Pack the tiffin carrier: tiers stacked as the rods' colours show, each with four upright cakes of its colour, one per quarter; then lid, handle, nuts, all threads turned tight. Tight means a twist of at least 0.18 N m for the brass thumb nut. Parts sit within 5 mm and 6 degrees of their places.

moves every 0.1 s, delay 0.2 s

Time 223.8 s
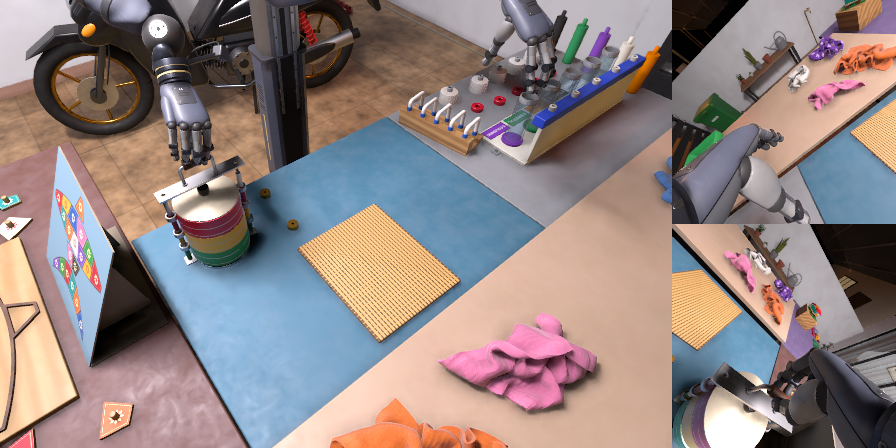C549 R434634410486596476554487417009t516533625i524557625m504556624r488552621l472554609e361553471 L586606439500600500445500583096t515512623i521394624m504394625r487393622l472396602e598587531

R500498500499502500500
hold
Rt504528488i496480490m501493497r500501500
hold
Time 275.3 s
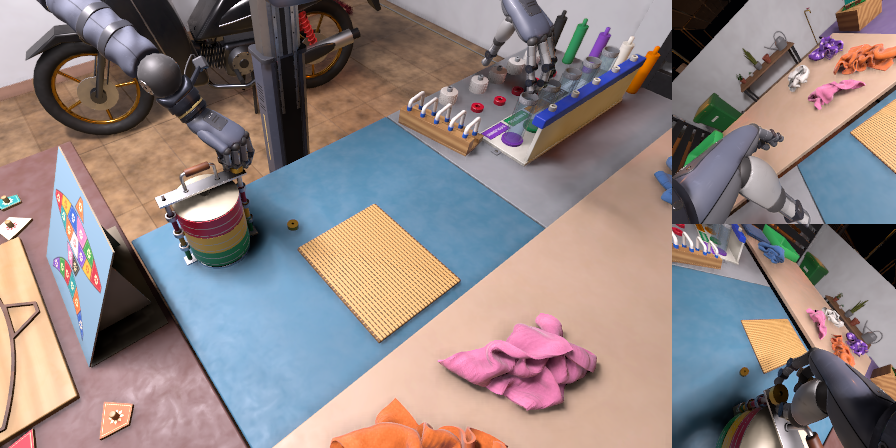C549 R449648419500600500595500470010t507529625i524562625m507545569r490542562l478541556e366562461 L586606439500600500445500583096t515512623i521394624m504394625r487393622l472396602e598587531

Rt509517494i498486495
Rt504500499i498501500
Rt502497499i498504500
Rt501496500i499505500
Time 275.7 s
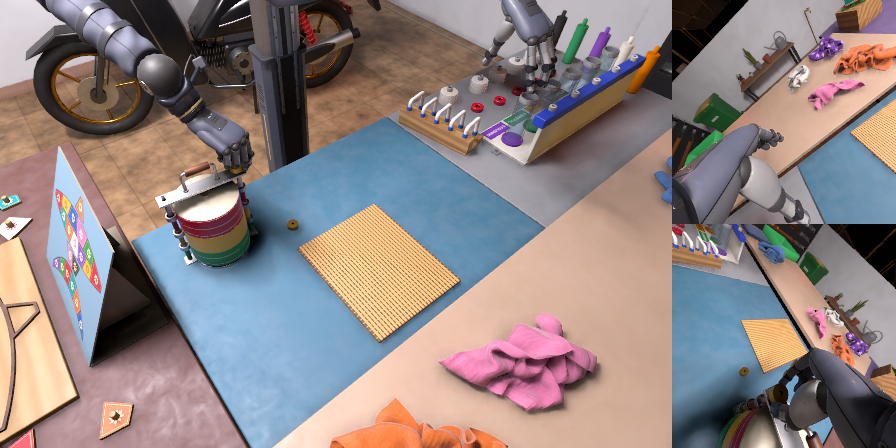C549 R449648419500600500595500470013t515527625i516564625m507545569r490542562l478541556e366562461 L586606439500600500445500583096t515512623i521394624m504394625r487393622l472396602e598587531

Rt497497500i503504500
Rt489500500i509501500
Rt484505500i515496500
Rt484508500i514492500
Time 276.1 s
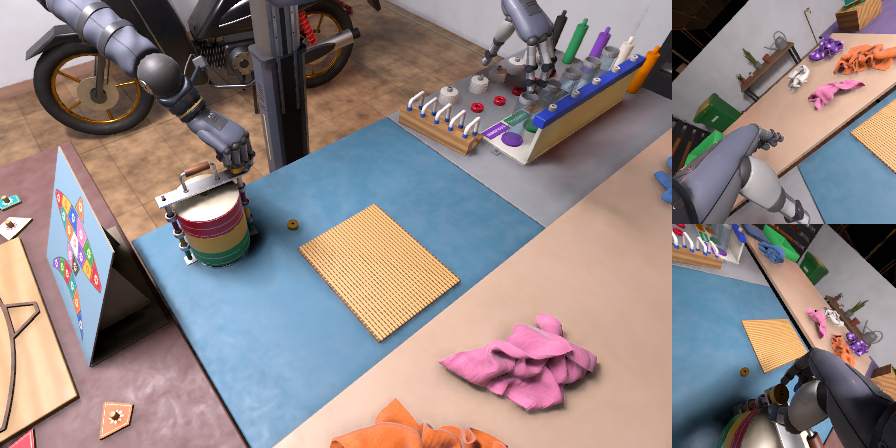C549 R449648419500600500595500470019t516523624i515569625m507545569r490542562l478541556e366562461 L586606439500600500445500583096t515512623i521394624m504394625r487393622l472396602e598587531

Rt492509500i507491500
Rt503512499i499489498
Rt511515498i493486496
Rt511514498i492486495
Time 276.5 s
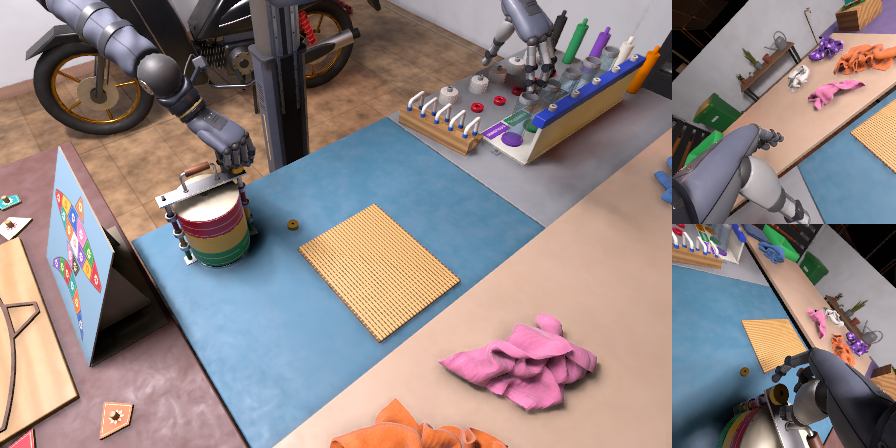C549 R449648419500600500595500470009t498529624i532562625m507545569r490542562l478541556e366562461 L586606439500600500445500583096t515512623i521394624m504394625r487393622l472396602e598587531

Rt513509499i493489496
hold
Rt514509498i493489495
Rt514511497i493489495
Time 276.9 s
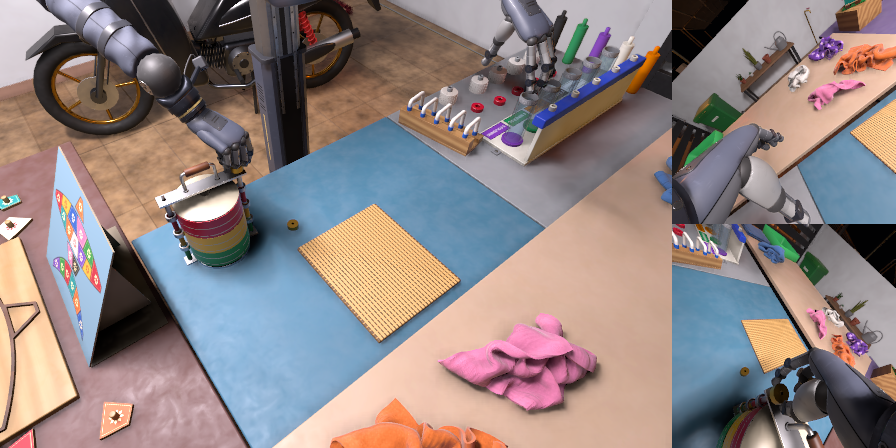C549 R449648419500600500595500470004t501533624i529559625m507545569r490542562l478541556e366562461 L586606439500600500445500583096t515512623i521394624m504394625r487393622l472396602e598587531

Rt513512496i492489495
Rt513514495i493488495
Rt512515495i494486495
Rt510517495
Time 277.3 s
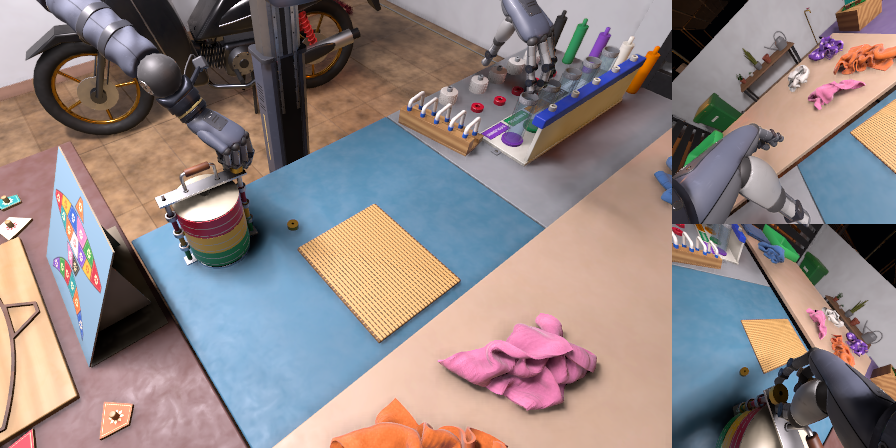C549 R449648419500600500595500470010t508528625i523563625m507545569r490542562l478541556e366562461 L586606439500600500445500583096t515512623i521394624m504394625r487393622l472396602e598587531

hold
Rt502499499i499503500
Rt501496499i499506500
Rt499496500i500505500
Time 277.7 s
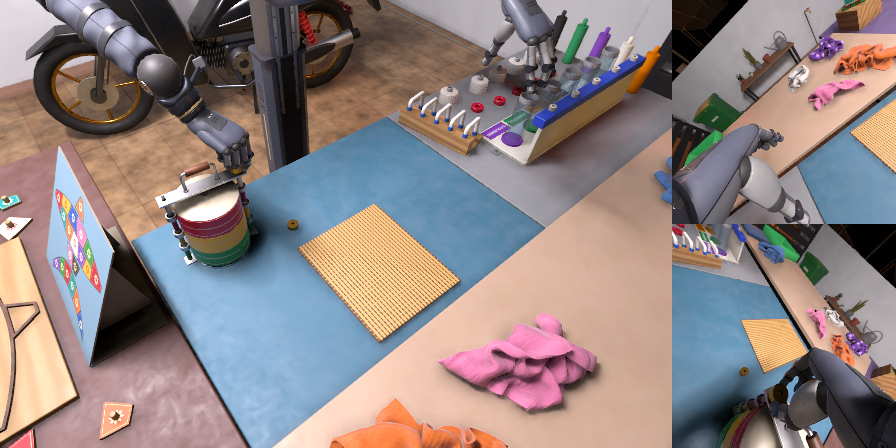C549 R449648419500600500595500470013t516527625i515564625m507545569r490542562l478541556e366562461 L586606439500600500445500583096t515512623i521394624m504394625r487393622l472396602e598587531

Rt492498500i506502500
Rt485503500i513497500
Rt483507500i516493500
Rt489509500i511492500
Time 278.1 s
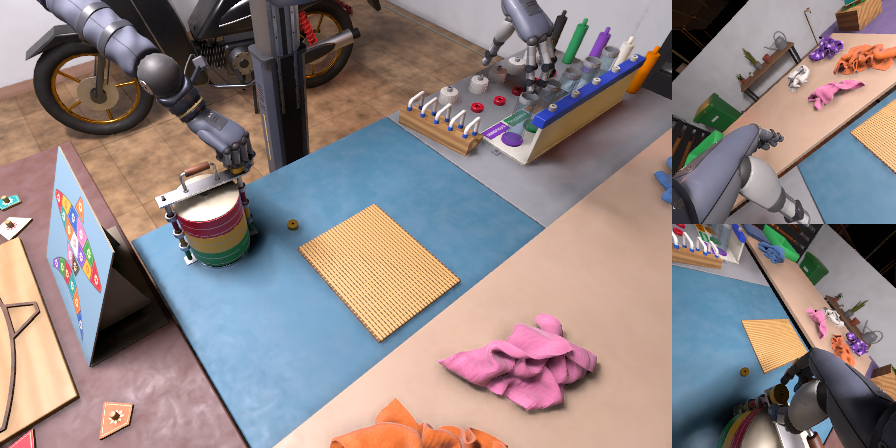C549 R449648419500600500595500470020t515523624i516569625m507545569r490542562l478541556e366562461 L586606439500600500445500583096t515512623i521394624m504394625r487393622l472396602e598587531

Rt499510500i502490499
Rt508513499i494487497
Rt512515498i492485495
Rt513509499i493489496
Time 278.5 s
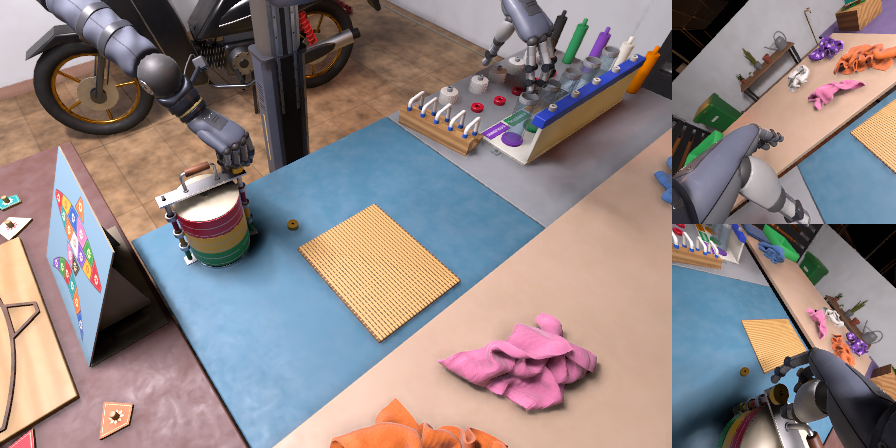C549 R449648419500600500595500470006t499532624i532560625m507545569r490542562l478541556e366562461 L586606439500600500445500583096t515512623i521394624m504394625r487393622l472396602e598587531

hold
Rt513509498i493490495
Rt513511497i493489495
Rt513512496i493489495
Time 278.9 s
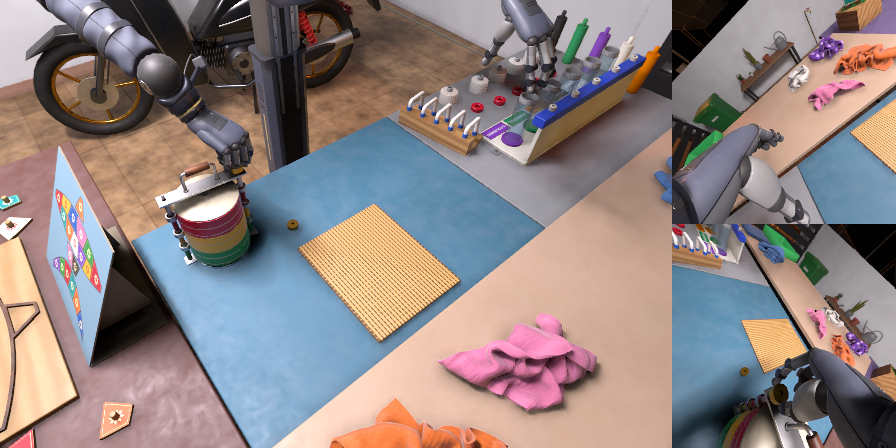C549 R449648419500600500595500470005t503532625i528559625m507545569r490542562l478541556e366562461 L586606439500600500445500583096t515512623i521394624m504394625r487393622l472396602e598587531

Rt513514495i493488494
Rt512515495i494487495
Rt511516495i496486495
hold
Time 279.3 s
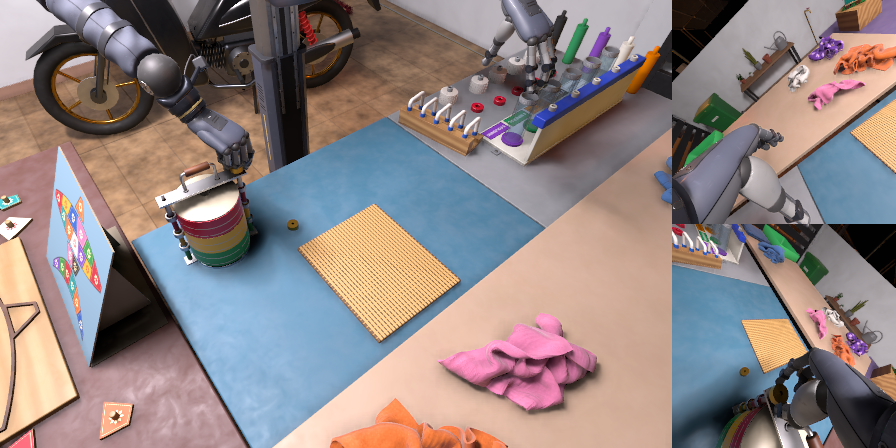C549 R449648419500600500595500470011t509528625i521563625m507545569r490542562l478541556e366562461 L586606439500600500445500583096t515512623i521394624m504394625r487393622l472396602e598587531

Rt503500499i499501500
Rt501496499i499505500
Ri499505500
Rt495498500i503503500
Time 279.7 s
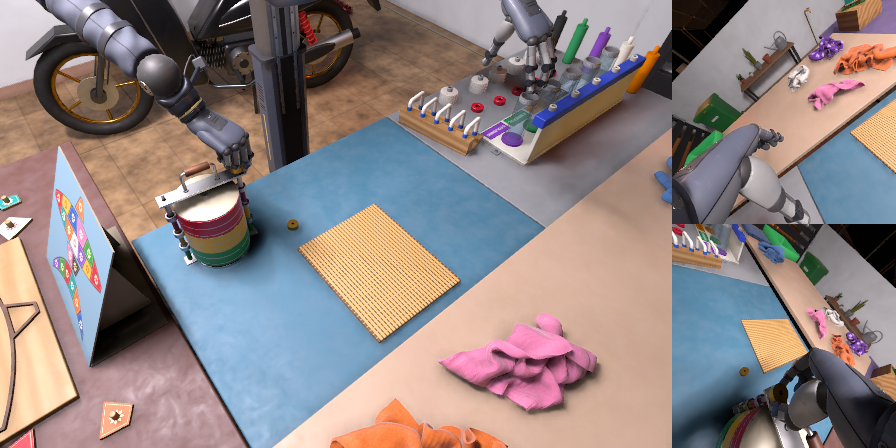C549 R449648419500600500595500470014t517526625i515565625m507545569r490542562l478541556e366562461 L586606439500600500445500583096t515512623i521394624m504394625r487393622l472396602e598587531

R500500500t488501500i510499500
Rt483505500i515495500
Rt485508500i514492500
Rt494509500i506491499
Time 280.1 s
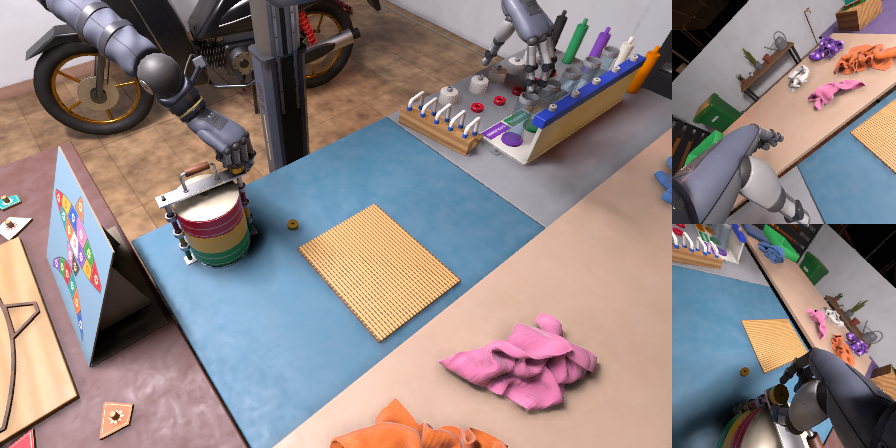C549 R449648419500600500595500470019t511523624i519569625m507545569r490542562l478541556e366562461 L586606439500600500445500583096t515512623i521394624m504394625r487393622l472396602e598587531

Rt505512500i497488498
Rt511515499i492486496
Rt513510499
Rt513509499i494490496
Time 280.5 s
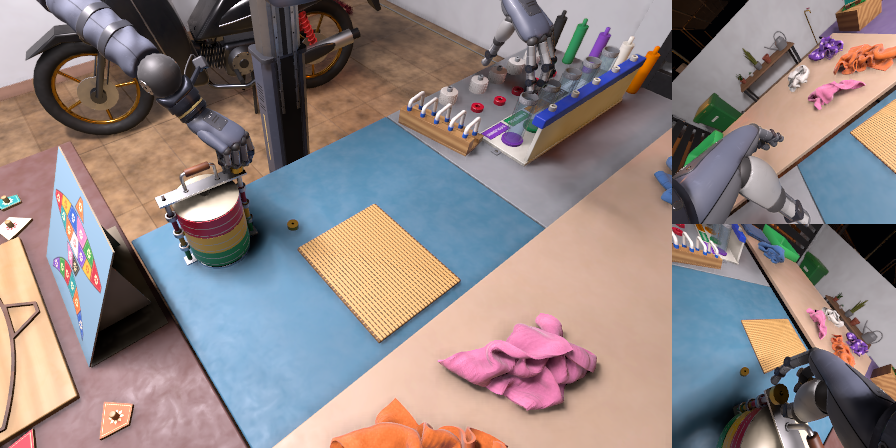C549 R449648419500600500595500470004t499533624i531559624m507545569r490542562l478541556e366562461 L586606439500600500445500583096t515512623i521394624m504394625r487393622l472396602e598587531

Rt513509498i493490496
Rt513510497i493489495
Rt513512496i493489495
Rt513513496i493488495
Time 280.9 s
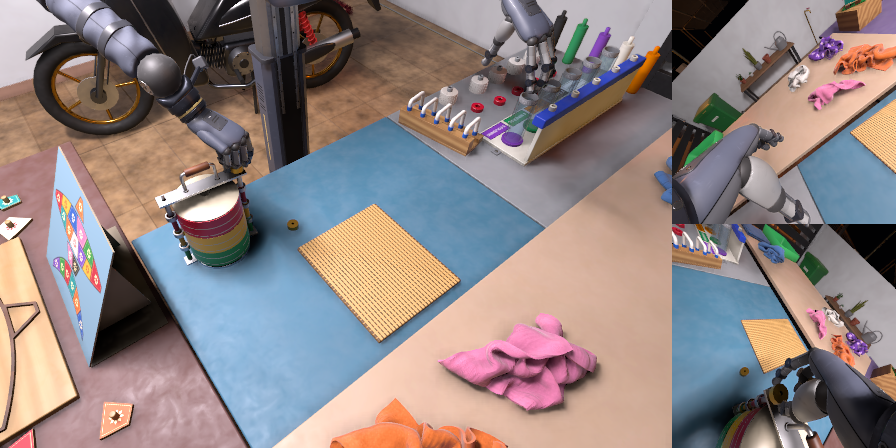C549 R449648419500600500595500470006t503531625i528560625m507545569r490542562l478541556e366562461 L586606439500600500445500583096t515512623i521394624m504394625r487393622l472396602e598587531

Rt513515495
Rt512516495i496486495
Ri498486495
Rt504501500i497501500
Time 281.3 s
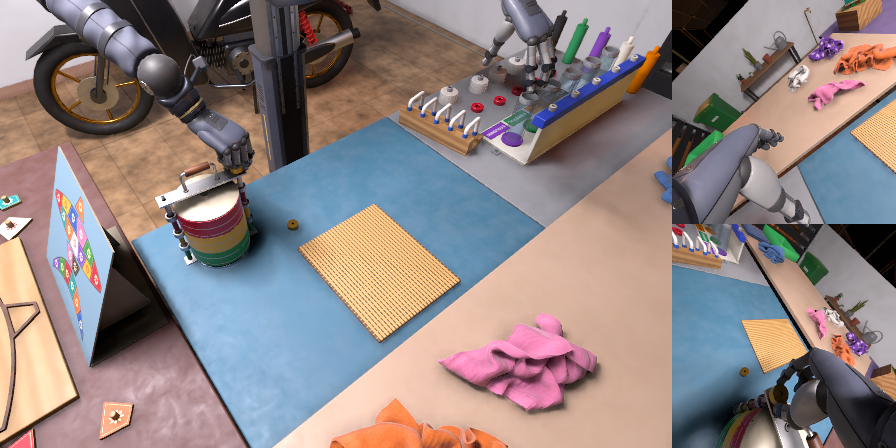C549 R449648419500600500595500470012t511527625i520563625m507545569r490542562l478541556e366562461 L586606439500600500445500583096t515512623i521394624m504394625r487393622l472396602e598587531

Rt502498499i498504500
Rt502496499i499505500
Rt499497499i501504499
Rt491499500i508501500
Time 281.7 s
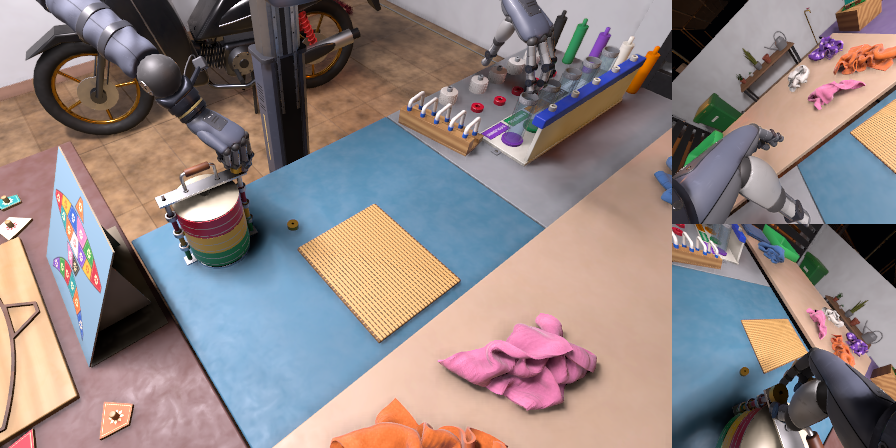C549 R449648419500600500595500470016t516525625i515566625m507545569r490542562l478541556e366562461 L586606439500600500445500583096t515512623i521394624m504394625r487393622l472396602e598587531

Rt484504500i514497500
Rt483508500i515493500
Rt490509500i509492500
Rt501511500i500489499
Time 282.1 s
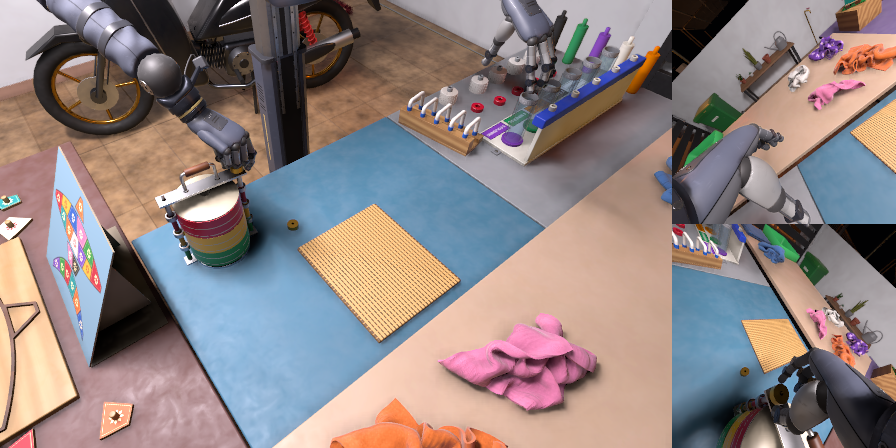C549 R449648419500600500595500470018t508523624i523569625m507545569r490542562l478541556e366562461 L586606439500600500445500583096t515512623i521394624m504394625r487393622l472396602e598587531

R500500500t509514499i493486497
Rt512514498i492485495
Rt513509499i493489496
Rt513509499
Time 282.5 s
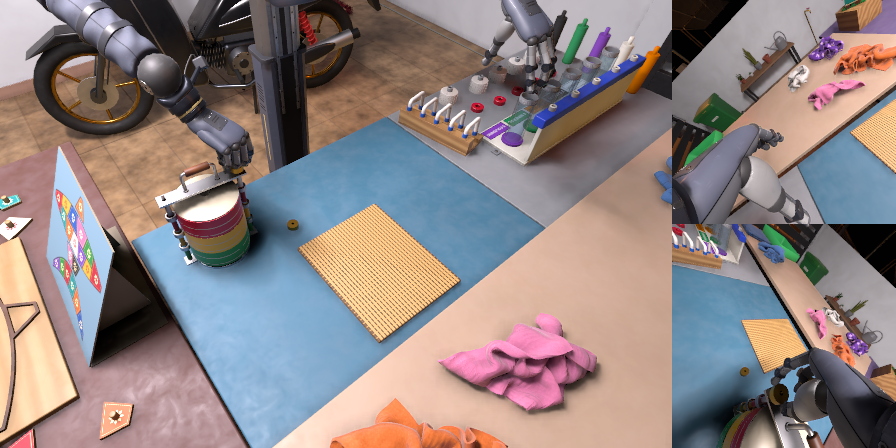C549 R449648419500600500595500470003t500533624i530558625m507545569r490542562l478541556e366562461 L586606439500600500445500583096t515512623i521394624m504394625r487393622l472396602e598587531

Rt514509498i493490495
Rt513511497i493489495
Rt514512496i493489495
Rt513514495i493488494
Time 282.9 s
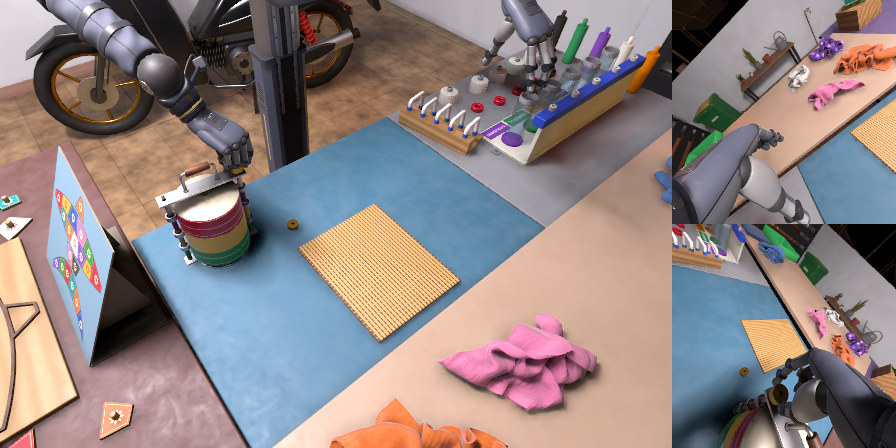C549 R449648419500600500595500470007t504531625i527560625m507545569r490542562l478541556e366562461 L586606439500600500445500583096t515512623i521394624m504394625r487393622l472396602e598587531

Rt512515495i494487495
Rt510517495
Rt508517495
Rt502499499i499502500
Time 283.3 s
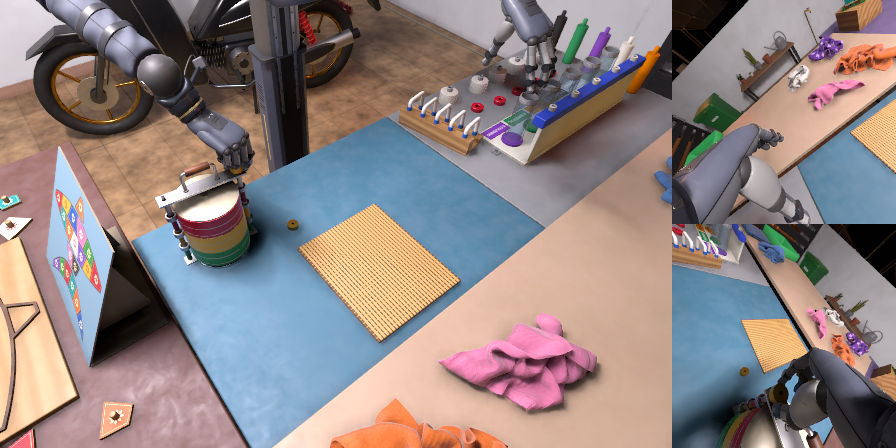C549 R449648419500600500595500470013t513527625i518564625m507545569r490542562l478541556e366562461 L586606439500600500445500583096t515512623i521394624m504394625r487393622l472396602e598587531

Rt501496499i499505500
Rt500496500
Rt494498500i505503500
Rt487502500i512498500
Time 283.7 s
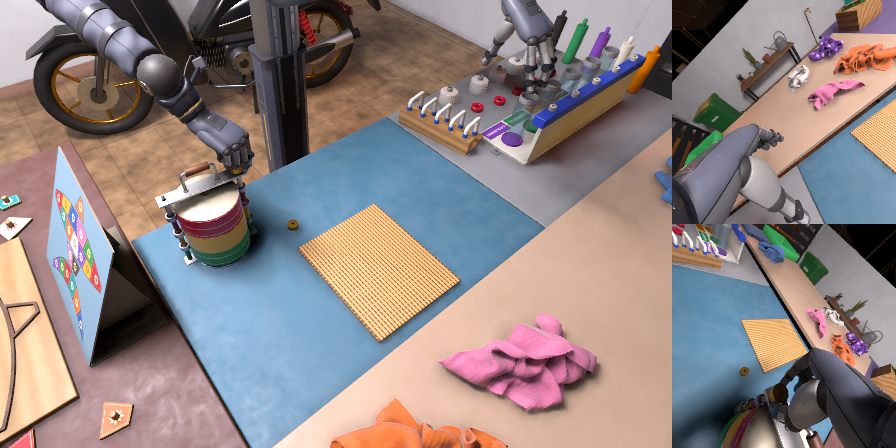C549 R449648419500600500595500470016t517525624i515567625m507545569r490542562l478541556e366562461 L586606439500600500445500583096t515512623i521394624m504394625r487393622l472396602e598587531

Rt483506500i516494500
Rt487509500i512492500
Rt496510500i504491499
Rt506513499i496488497
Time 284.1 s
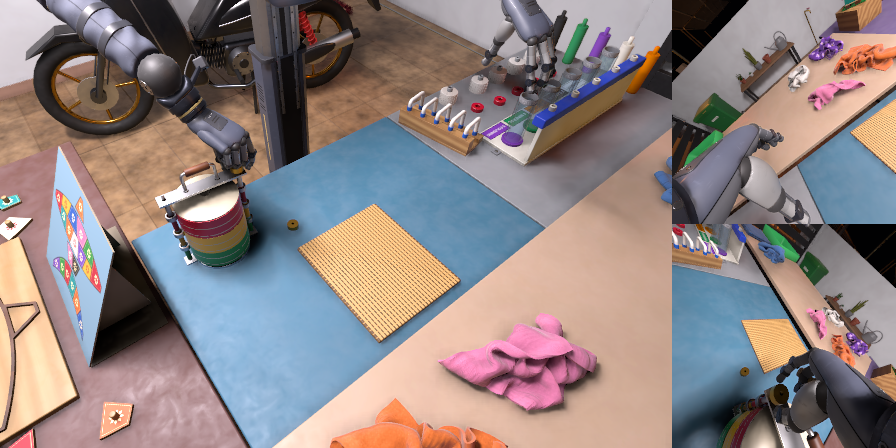C549 R449648419500600500595500470016t504525624i527567625m507545569r490542562l478541556e366562461 L586606439500600500445500583096t515512623i521394624m504394625r487393622l472396602e598587531

Rt511514498i492485495
Rt513509499i493489496
hold
Rt513509498i493490496
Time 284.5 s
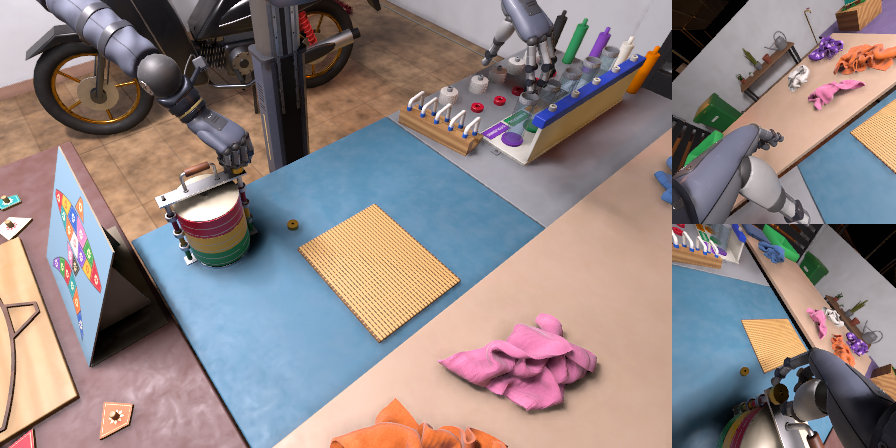C549 R449648419500600500595500470003t501534624i530558624m507545569r490542562l478541556e366562461 L586606439500600500445500583096t515512623i521394624m504394625r487393622l472396602e598587531

Rt513511497i493489495
Rt514512496i493489495
Rt513513496i493488495
Rt513515495i494487495
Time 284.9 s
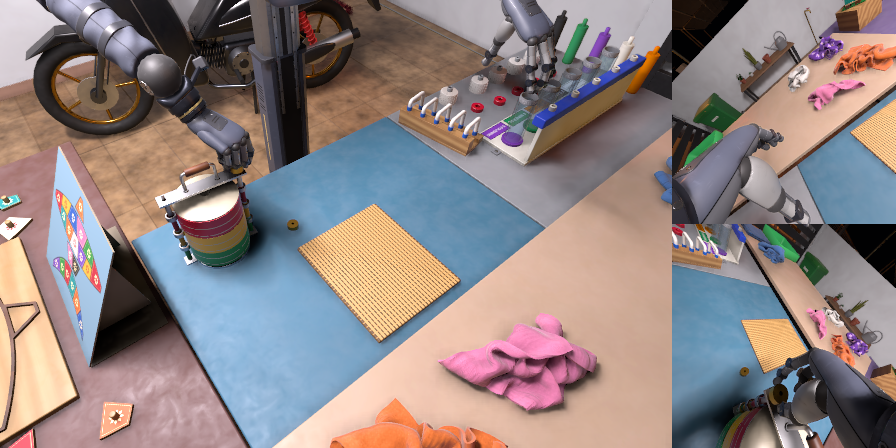C549 R449648419500600500595500470008t505530625i526561625m507545569r490542562l478541556e366562461 L586606439500600500445500583096t515512623i521394624m504394625r487393622l472396602e598587531

Rt512516495i495486495
Rt511517495
Rt505500499i497502500
Rt503497499i499505500
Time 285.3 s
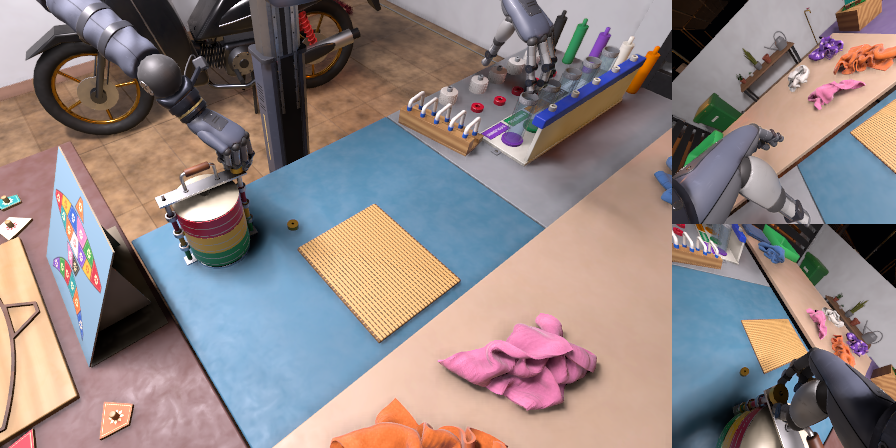C549 R449648419500600500595500470013t512527625i518564625m507545569r490542562l478541556e366562461 L586606439500600500445500583096t515512623i521394624m504394625r487393622l472396602e598587531

Rt502496499i499505500
Rt497497500i502503500
R500500500t489500500i509500500
Rt484505500i515496500
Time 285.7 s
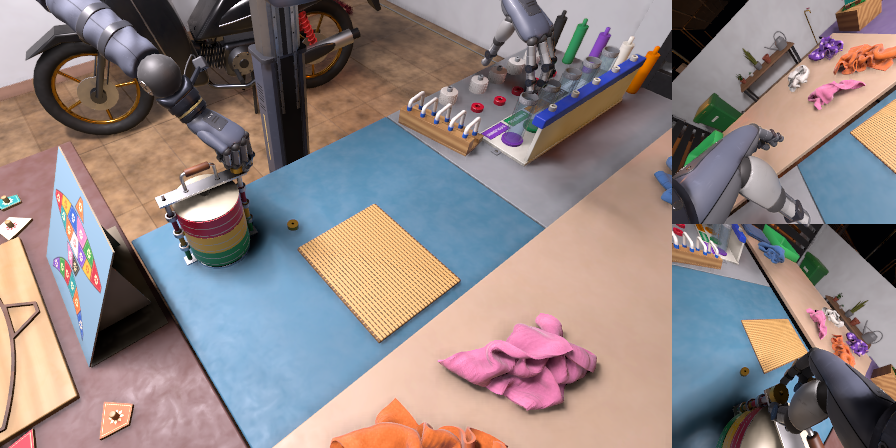C549 R449648419500600500595500470018t517524624i515568625m507545569r490542562l478541556e366562461 L586606439500600500445500583096t515512623i521394624m504394625r487393622l472396602e598587531

Rt484508500i515493500
Rt492509500i507492499
Rt502512500i498489498
Rt510515499i492486496
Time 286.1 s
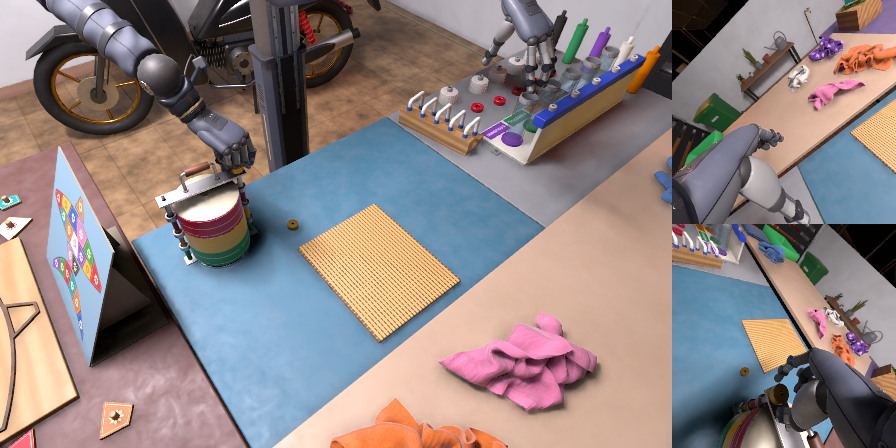C549 R449648419500600500595500470014t501526624i530566625m507545569r490542562l478541556e366562461 L586606439500600500445500583096t515512623i521394624m504394625r487393622l472396602e598587531

Rt511514498i492486496
Rt513509499i494489497
Rt514509499i494490496
Rt514509498i493489495
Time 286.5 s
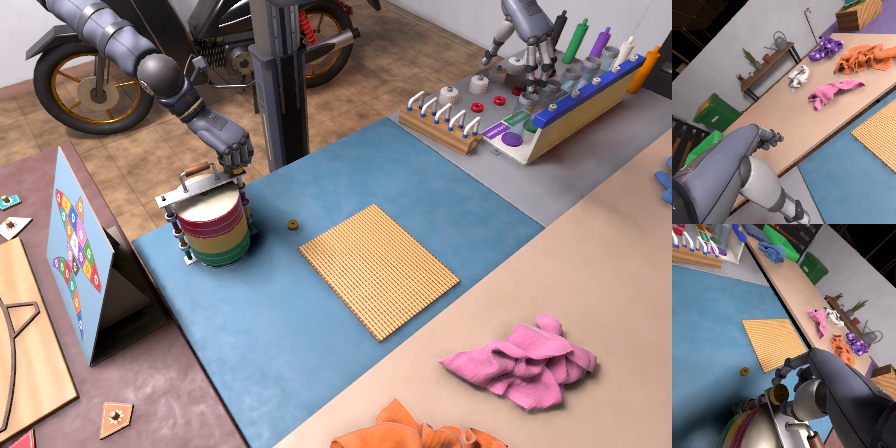C549 R449648419500600500595500470003t500534624i529559625m507545569r490542562l478541556e366562461 L586606439500600500445500583096t515512623i521394624m504394625r487393622l472396602e598587531

Rt514511497i493489495
Rt514512496i493488495
Rt514514495i494488495
Rt514515495i495487495
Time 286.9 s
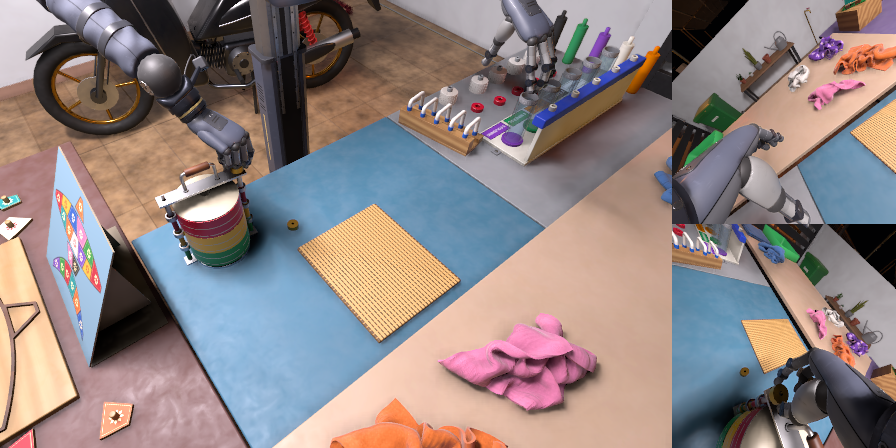C549 R449648419500600500595500470009t505530625i525561625m507545569r490542562l478541556e366562461 L586606439500600500445500583096t515512623i521394624m504394625r487393622l472396602e598587531

Rt513516495i497486495
hold
Rt507511497i499491497
Rt507502499i498501499
